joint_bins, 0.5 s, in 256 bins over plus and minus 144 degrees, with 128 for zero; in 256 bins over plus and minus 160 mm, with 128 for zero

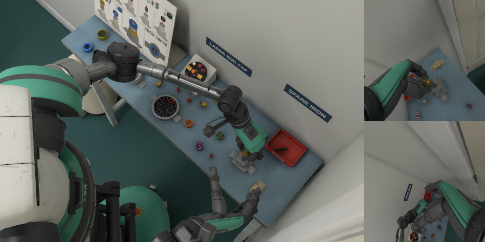R joints 17 13 -20 139 22 -82 110, 435 -10 378, 34 92 -22, 80 -40 -44, 96, tips 15 -12 123, 21 106 124, 4 106 125, -13 107 122, -28 104 102. L joints 42 41 -48 88 68 -58 -23, 526 149 106, 1 0 -100, -62 79 0, 17, tips 16 -31 124, 24 -62 125, 6 -62 125, -10 -43 56, -22 -41 51. Torso joints 390. Base. Camera 320 -202 1166, 2 41 -91, 99 -11 -3

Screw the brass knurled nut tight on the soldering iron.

128 128 128 128 128 128 128 255 128 128 128 128 128 128 128 128 128 128 128 128 128 128 128 130 126 128 122 136 123 111 5 128 128 128 128 128 128 128 128 128 128 128 128 128 128 128 128 128 128 128
